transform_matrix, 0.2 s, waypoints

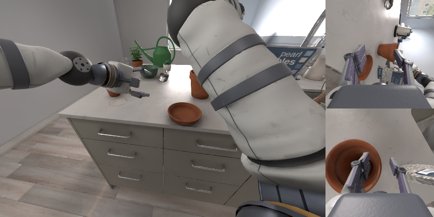R 370 -614 1073, 20 -54 -82, -94 -34 0, 50. L 465 -240 1056, 31 -85 -43, 16 -40 90, 70. Camera 93 -53 1213, 67 -49 -56, -59 -80 0
right matrix: 0.280 -0.939 0.200 0.370 -0.770 -0.344 -0.537 -0.614 0.573 -0.004 -0.820 1.073; gripper: 0.050
left matrix: 0.938 0.157 0.310 0.465 0.347 -0.397 -0.850 -0.240 -0.010 0.904 -0.427 1.056; gripper: 0.070

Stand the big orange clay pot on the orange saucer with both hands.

right matrix: 0.281 -0.939 0.200 0.371 -0.770 -0.345 -0.538 -0.612 0.573 -0.003 -0.819 1.051
left matrix: 0.938 0.157 0.310 0.466 0.347 -0.397 -0.850 -0.240 -0.011 0.904 -0.427 1.056
